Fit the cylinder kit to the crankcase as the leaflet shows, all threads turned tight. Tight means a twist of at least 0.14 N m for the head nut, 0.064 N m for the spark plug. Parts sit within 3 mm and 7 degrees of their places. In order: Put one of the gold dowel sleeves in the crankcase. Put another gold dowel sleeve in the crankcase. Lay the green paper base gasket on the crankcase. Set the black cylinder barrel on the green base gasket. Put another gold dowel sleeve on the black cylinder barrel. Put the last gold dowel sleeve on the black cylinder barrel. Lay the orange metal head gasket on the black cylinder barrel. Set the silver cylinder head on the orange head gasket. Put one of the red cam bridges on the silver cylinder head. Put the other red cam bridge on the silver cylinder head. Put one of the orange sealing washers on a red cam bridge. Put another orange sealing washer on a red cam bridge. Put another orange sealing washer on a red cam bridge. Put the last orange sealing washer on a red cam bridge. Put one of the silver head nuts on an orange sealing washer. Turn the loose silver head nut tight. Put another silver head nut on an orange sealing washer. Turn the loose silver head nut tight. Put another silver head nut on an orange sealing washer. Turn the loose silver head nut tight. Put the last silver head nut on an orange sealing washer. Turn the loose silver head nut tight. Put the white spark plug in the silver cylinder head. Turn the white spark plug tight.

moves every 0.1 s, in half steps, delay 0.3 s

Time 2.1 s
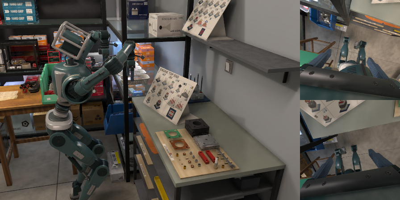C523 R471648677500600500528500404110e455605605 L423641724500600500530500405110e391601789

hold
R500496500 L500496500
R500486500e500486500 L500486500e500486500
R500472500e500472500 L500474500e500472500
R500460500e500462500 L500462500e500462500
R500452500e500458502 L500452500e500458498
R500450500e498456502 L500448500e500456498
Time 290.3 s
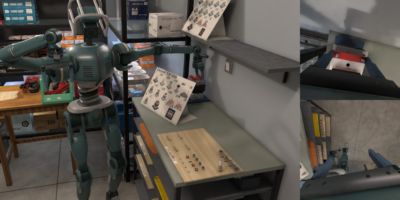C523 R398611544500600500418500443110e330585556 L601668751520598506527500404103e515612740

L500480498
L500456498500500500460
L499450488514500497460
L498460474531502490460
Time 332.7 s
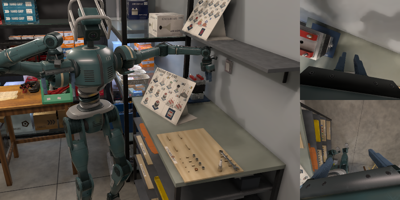C523 R405611523500600500418500442110e337584535 L609660709520597511539502408025e524608716

L478512392502500506500
L473506378501500510500
L471502374501500512500
L471498372501500512500
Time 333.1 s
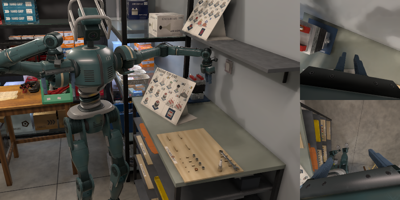C523 R405611523500600500418500442110e337584535 L606662695518598511539503408025e527609713

L469498373501500510500
L463502377501500510500
L459506377499500508500
L455514378500498506500
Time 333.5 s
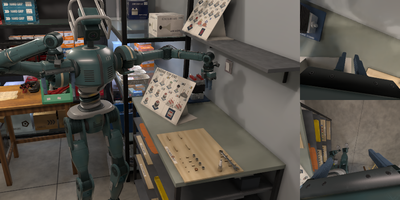C523 R405611523500600500418500442110e337584534 L601662668510599512539508408025e535612702

L453520382498498504500
L448526386498498502500e518512445
L444528388498498502500
L442530387496498502500
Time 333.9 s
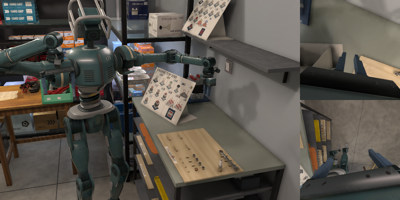C523 R405611523500600500418500442110e337584534 L592665641505599513540510409025e541617689

L440534389496498502500
L440534391496498502500
L438536391496498502500
L436538393496498500500
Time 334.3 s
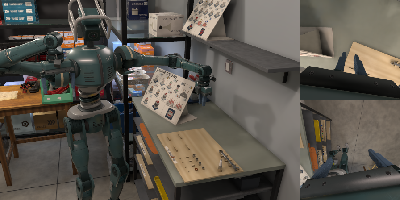C523 R405611523500600500418500442110e337584534 L580671617504599510541508409025e544620675

L436538393496498500500e494522421
L436538395494498502500e490520419
L436538393494498502500e484518417
L436540395494498500500
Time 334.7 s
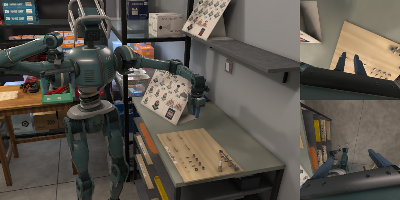C523 R405611523500600500418500442110e337584534 L568678596503600508542506410025e544625663

L436538393494498500500
L436540395494498502500
L437540397494498502500
L443546408494498500500
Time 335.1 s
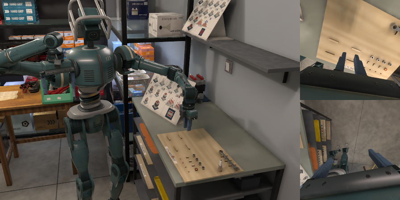C523 R405611523500600500418500442110e337585534 L553688570502600503544502410025e539631639

L452552422496498500500
L469552454
L487544481498500500500
L500526496
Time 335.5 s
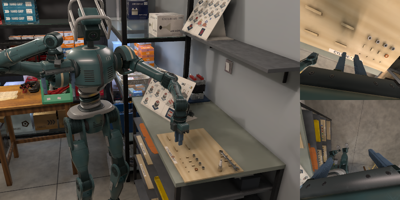C523 R405611523500600500418500442110e337584534 L540698549501600500545500411025e528636620

hold
L500500500
L500500500
hold
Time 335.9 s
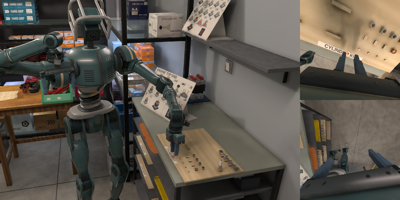C523 R405611523500600500418500442110e337584535 L537705544501600499546499411025e525638617

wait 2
L498502500
L498506502
L498508502
L498510502
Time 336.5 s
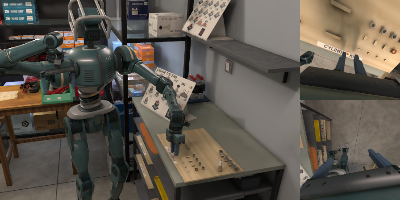C523 R405611523500600500418500442110e337585534 L537705544501600499546499411025e525638617

L496510502
L496510502
L498508502502500502500
L498508502
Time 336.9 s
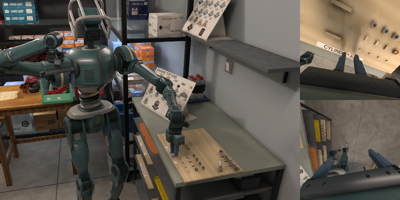C523 R405611523500600500418500442110e337585534 L537707545501600499546499411025e525639618

L498510502
L498510502
L498510502
L498508500
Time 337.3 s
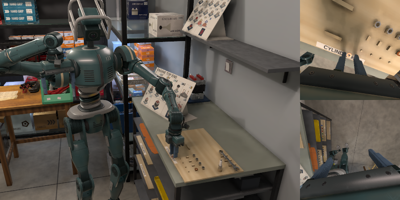C523 R405611523500600500418500442110e337585534 L536709545500600500546500411025e524640617

L500508500
Le502494498
L500500500e500500500
hold
